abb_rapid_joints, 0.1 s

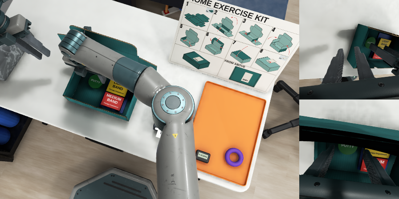R joints 82 -15 -96 63 -96 83 -102, 580 223 825, 1 0 -100, 0 -100 0, 71. L joints 76 68 -78 94 107 -79 48, 578 402 901, 0 -42 -91, 42 -82 38, 26. Torso joints 672. Base. Camera 317 -93 1767, 25 9 -96, 33 -94 0
T_ROB_R: MoveAbsJ [82.3,-14.5,-95.8,63.0,-95.6,82.8,-101.7], vmax, fine, tool0;
T_ROB_R: g_MoveTo 70.8;
T_ROB_L: MoveAbsJ [75.5,68.0,-77.6,94.2,107.2,-78.7,48.1], vmax, fine, tool0;
T_ROB_L: g_MoveTo 26.4;
Set_torso [671.7];
Set_base [0.0,0.0,0.0];

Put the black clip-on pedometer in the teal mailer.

T_ROB_R: MoveAbsJ [85.3,-7.0,-94.4,74.0,-93.9,84.8,-98.7], vmax, fine, tool0;
T_ROB_L: MoveAbsJ [75.5,67.9,-77.6,94.2,107.1,-78.7,48.2], vmax, fine, tool0;
Set_base [0.0,0.1,0.0];
